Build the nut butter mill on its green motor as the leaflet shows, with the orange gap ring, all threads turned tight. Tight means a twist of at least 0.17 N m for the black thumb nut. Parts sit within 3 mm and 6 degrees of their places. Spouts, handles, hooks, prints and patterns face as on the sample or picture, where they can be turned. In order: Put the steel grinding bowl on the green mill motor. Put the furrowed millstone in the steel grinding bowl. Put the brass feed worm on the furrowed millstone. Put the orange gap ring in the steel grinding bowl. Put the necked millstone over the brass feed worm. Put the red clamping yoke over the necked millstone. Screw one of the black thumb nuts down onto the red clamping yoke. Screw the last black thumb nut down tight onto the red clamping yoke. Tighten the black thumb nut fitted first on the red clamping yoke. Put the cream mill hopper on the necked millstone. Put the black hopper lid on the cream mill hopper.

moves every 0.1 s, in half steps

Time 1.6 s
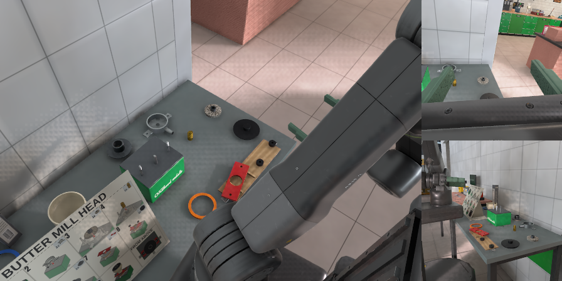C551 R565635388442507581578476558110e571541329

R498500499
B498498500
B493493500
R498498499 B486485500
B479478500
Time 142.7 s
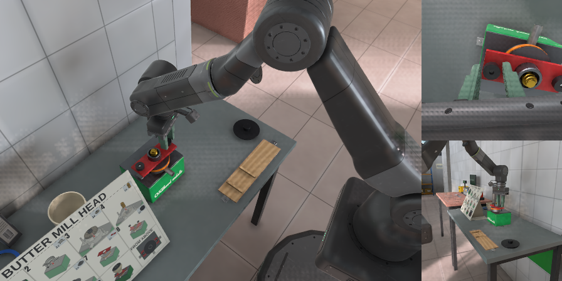C551 R476679396500600500473500404030e534560357

R502498501500396500500
R501498498500396500500
R501500498500396500500
R502500501500394500500
R502498501500394500500
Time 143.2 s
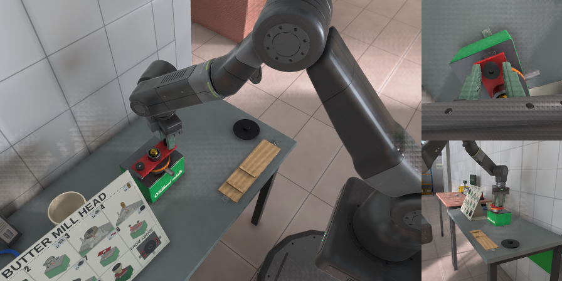C551 R476679396500600500564500423030e534560357

R502498501500396500500
R501498498499396502500
R503498499499396502500
R502498501500396500500
R502498501500396500500
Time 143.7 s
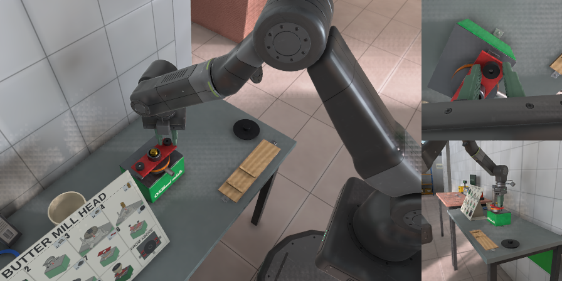C551 R476679396500600500600500508030e534560357

R501500498500396500500
R503498499500396500500
R503498499500402500500
R502498501500438500500
hold
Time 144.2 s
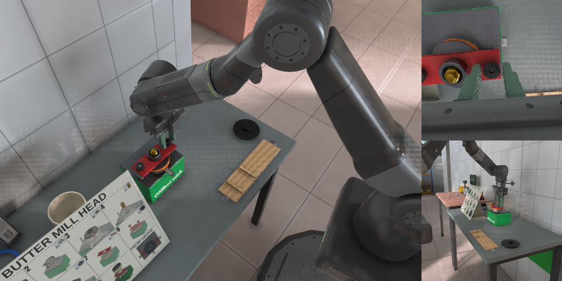C551 R476679396500600500560500580030e534560357

R502498501499496502500
R502498501499500502489
hold
R501500498
hold
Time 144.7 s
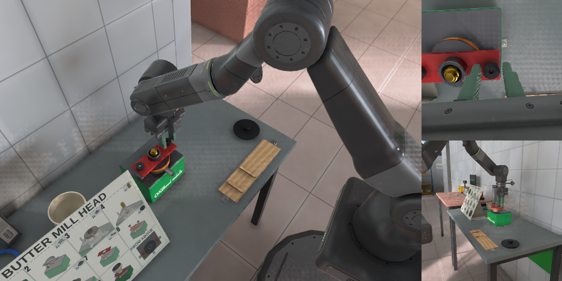C551 R476679396500600500559500581024e534560357

hold
hold
R503498499500500500495
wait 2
R503498499500546500500
R502498501500592500500
R502498501500610500500
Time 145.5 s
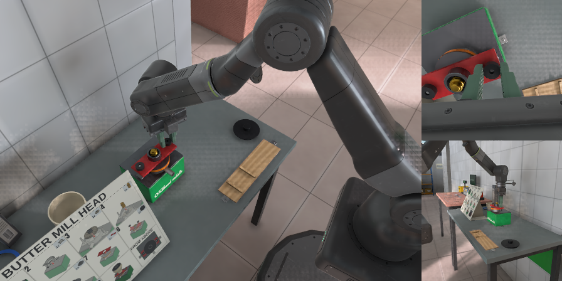C551 R476679396500600500587500549023e534559357

R502498501500610500500
R503498499500612500500
R503498499500612500500
R503498499500612500500
R503498499500612500500
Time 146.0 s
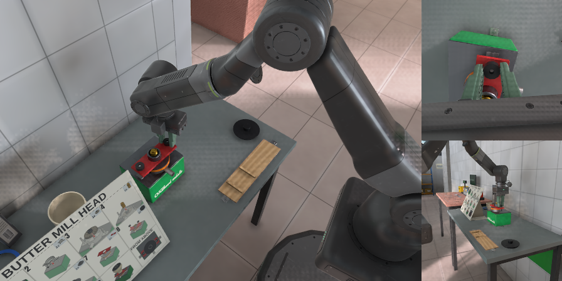C551 R476679396500600500587500451023e534559357

R503498499500612500500
R503498499500612500500
R503498499500612500500
R503498499500612500500
R503498499500612500500
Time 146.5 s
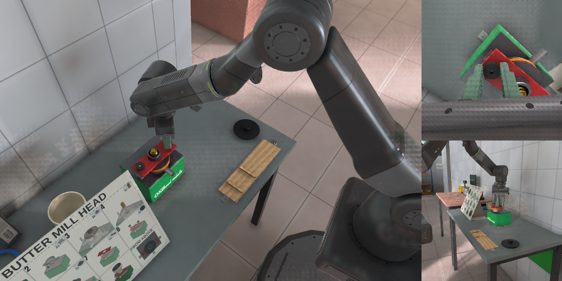C551 R476679396500600500502500400023e534559357

R503498499500612500500
R503498499500612500500
R503498499500612500500
R503498499500612500500
R503500499500612500500
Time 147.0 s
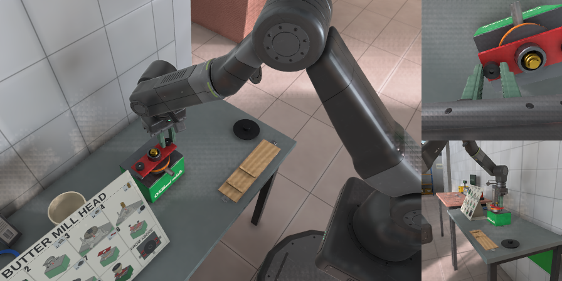C551 R476679396500600500415500447023e534560357

R503500499500612500500
R503500499500612500500
R503500499500612500500
R503500499500612500500
R503500499500612500500
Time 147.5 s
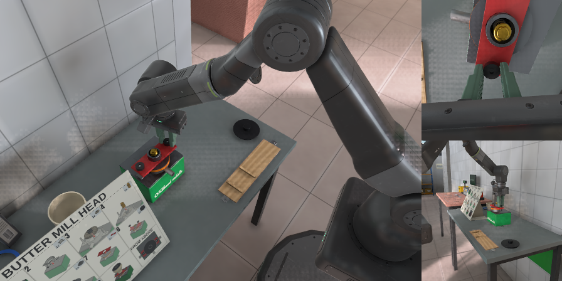C551 R476679396500600500411500545023e534560357

R503500499500612500500
R503500499500612500500
R503500499502612501500
R503500499502612501500
R503500499500604500510
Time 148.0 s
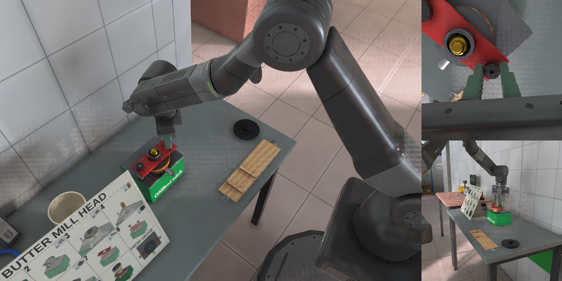C551 R476680396500600500492500600023e534560357

R503500499500566500507
hold
R500498500502504501500
hold
hold
hold
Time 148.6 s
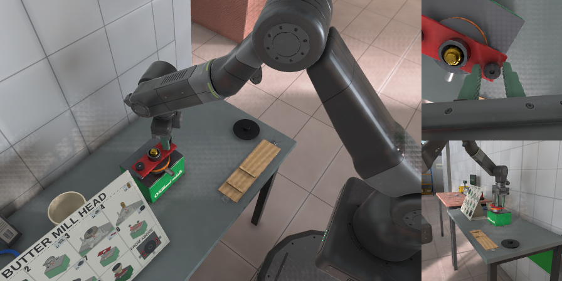C551 R476680396500600500512500599030e534560357

hold
hold
R503498499500456500500
R503498499500414500500
R502498501500396500500
R502498501500396500500
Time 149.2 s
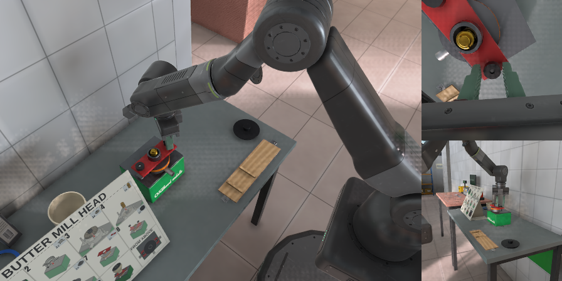C551 R476680396500600500454500589030e534560357

R502498501500396500500
R501498498500394500500
R501498498500394500500
R502498501500396500500
R502498501500396500500
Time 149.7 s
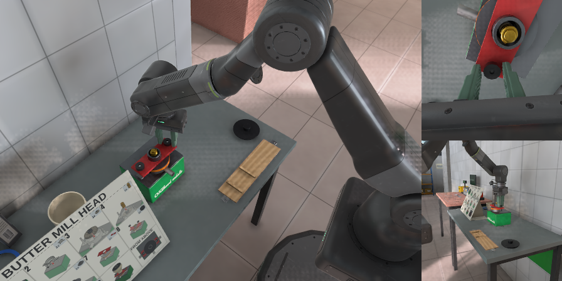C551 R476679396500600500401500513030e534559357

R502500501500394500500
R503500499500394500500
R503498499500396500500
R503496499500396500500
R500498500500396500500
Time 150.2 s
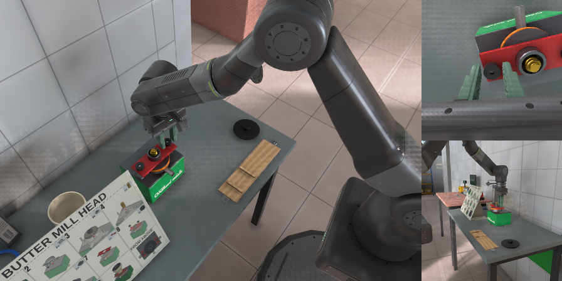C551 R476679396500600500433500426030e535559357

R500500500501394498500
R502500501501394498500
R503498499500396500500
R503496499499396502500
R503498499500394500500
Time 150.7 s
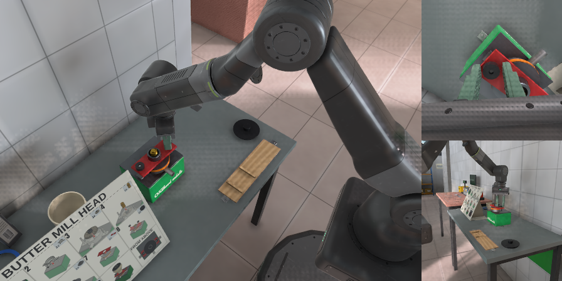C551 R476679396500600500523500403030e534560357

R502498501500394500500
R500498500500396500500
R502498501500396500500
R503498499500396500500
R503498499500394500500
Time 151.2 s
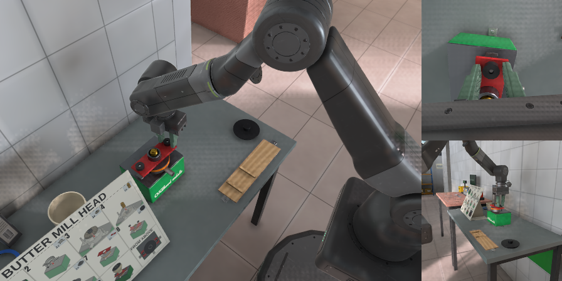C551 R476679396500600500593500464030e534560357

R500498500500394500500
R500500500500396500500
R502500501499396502500
R503498499499394502500
R503496499500394500500
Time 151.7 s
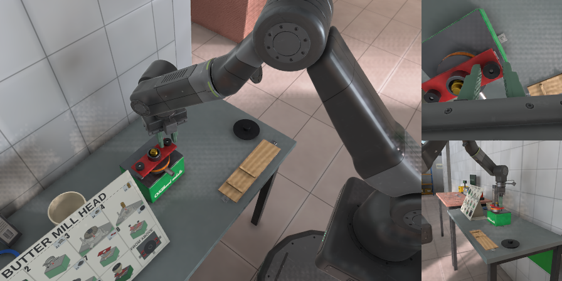C551 R476679396500600500582500557030e534560357

R503498499500402500500
R502498501500438500500
hold
hold
R501500498500500500489
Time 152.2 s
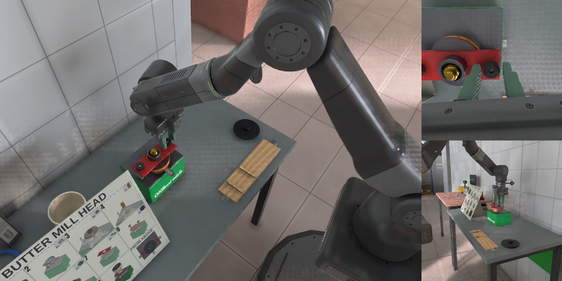C551 R476679396500600500556500583030e534560357

hold
hold
R502498501
hold
hold
R502498501499500502495
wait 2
R502498501499546502500
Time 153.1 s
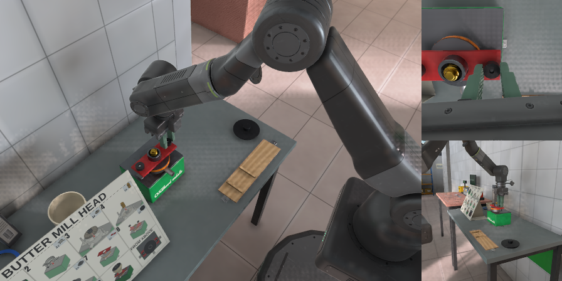C551 R476679396500600500556500583023e534560357

R502498501500590500500
R502498501500608500500
R502498501500610500500
R502498501502610501500
R502498501502610501500
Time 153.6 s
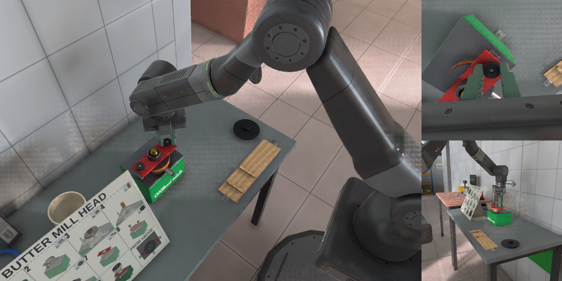C551 R476679396500600500600500505023e534560357

R502498501500610500500
R502498501500610500500
R502498501500610500500
R504498501500610500500
R504498499500610500500
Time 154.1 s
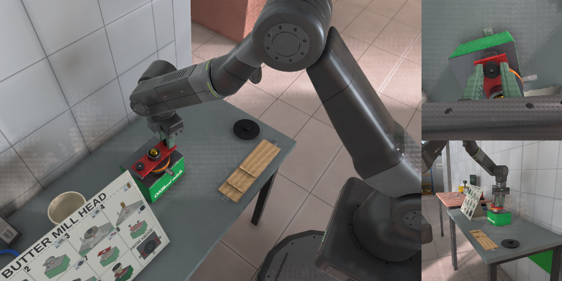C551 R476679396500600500557500418023e534560357

R504498499500610500500
R504498499500610500500
R504498499500610500500
R504498499500610500500
R504498499500610500500
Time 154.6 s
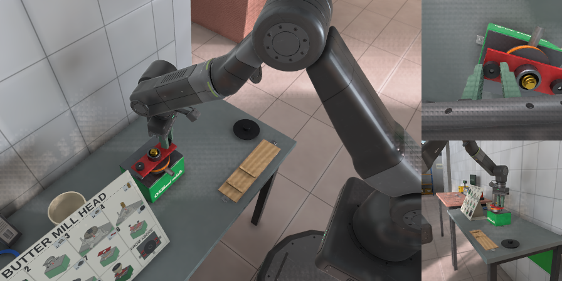C551 R476679396500600500461500408023e534560357

R504498499500610500500
R504498499500610500500
R503498499500610500500
R503498499500610500500
R503498499500610500500
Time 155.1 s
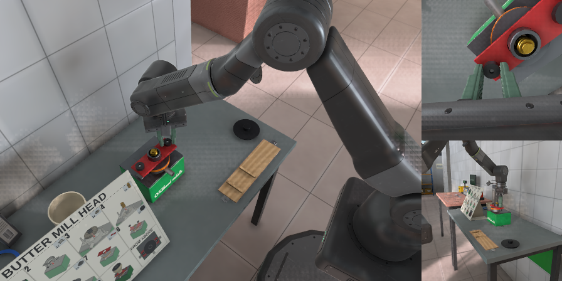C551 R476680396500600500401500485023e534560357

R503498499500610500500
R503498499500610500500
R503498499500610500500
R503498499500610500500
R503498499500610500500
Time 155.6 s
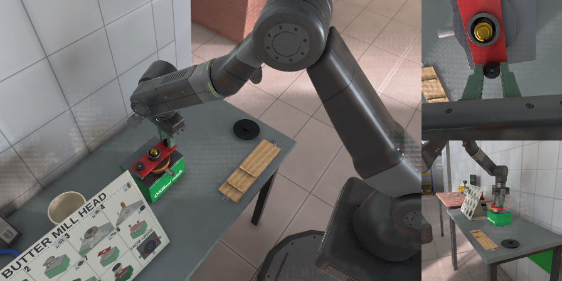C551 R476680396500600500434500576023e534560357

R503498499500610500500
R501498498500602500510
R501498498500564500507
R501498498500524500500
hold
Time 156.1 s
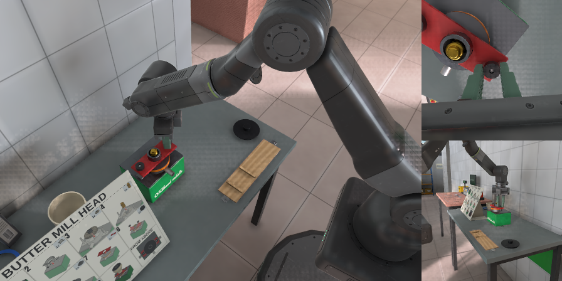C551 R476680396500600500498500600023e534560357

hold
hold
hold
hold
R502498501500456500500
R502498501500412500500
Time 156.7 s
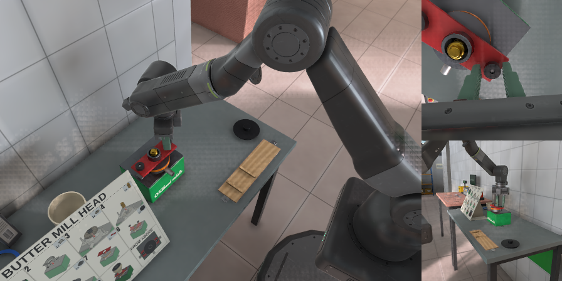C551 R476680396500600500486500599030e534560357

R502498501499392502500
R503500499499390502500
R503500499500390500500
R503498499500392500500
R502498501500392500500
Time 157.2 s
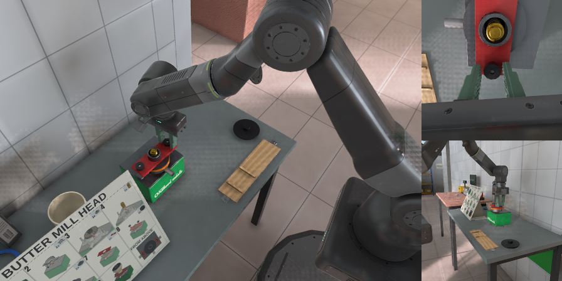C551 R476680396500600500409500542030e534560357

R502498501500390500500
R500498500500390500500
R500498500500392500500
R503498499500392500500
R503500499500390500500
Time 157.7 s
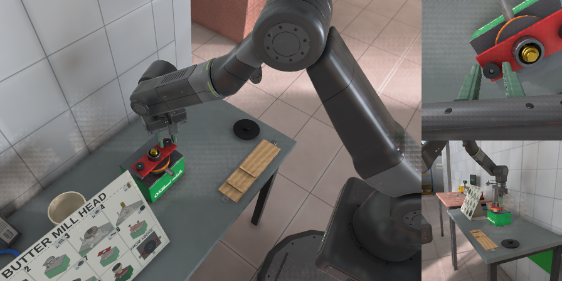C551 R476680396500600500416500446030e534560357

R503498499500390500500
R502498501500392500500
R502498501500392500500
R502500501500390500500
R501498498502390501500
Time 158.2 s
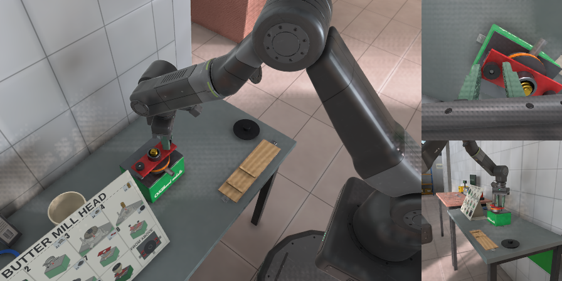C551 R476680396500600500501500400030e534560358

R501498498502390501500
R503498499500392500500
R502500501500392500500
R502498501500390500500
R503498499500390500500
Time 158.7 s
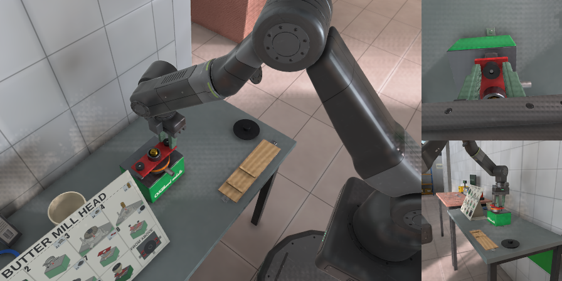C551 R476680396500600500585500447030e534560357

R502498501500392500500
R502498501500392500500
R502498501500390500500
R501498498500398500500
R501498498500436500500
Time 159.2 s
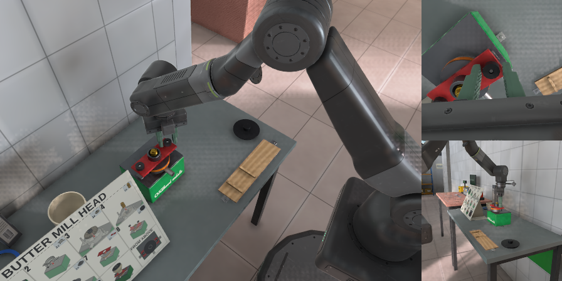C551 R476680396500600500591500542030e534560357

R503500499500476500500
R502500501
hold
R502498501499500502470
hold
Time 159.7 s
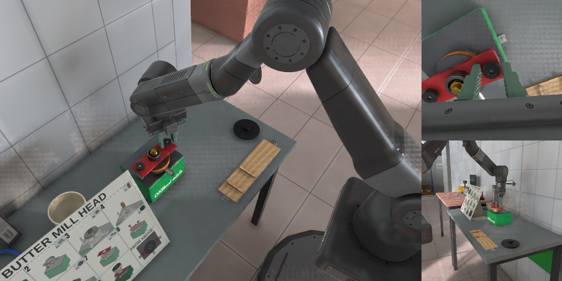C551 R476680396500600500586500551030e534560357

hold
R501498498
hold
hold
hold
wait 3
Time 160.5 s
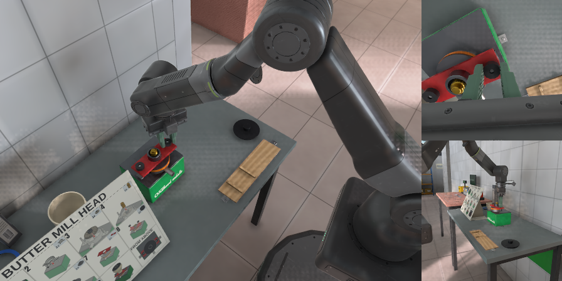C551 R476680396500600500586500551023e534560357

R502498501500534500500
R502498501500566500500
R502498501500580500500
R502498501500580500500
R502498501500580500500
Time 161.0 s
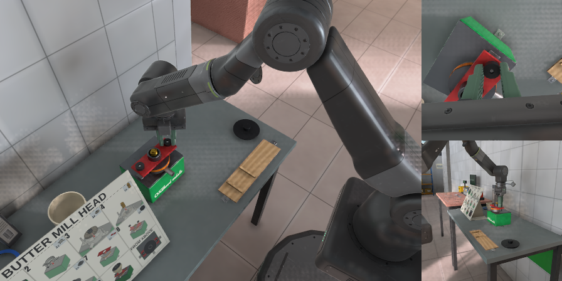C551 R476680396500600500600500501023e534560357

R502498501500582500500
R502498501500582500500
R503498499500576500500
R503498499500558500500
R503498499500540500500
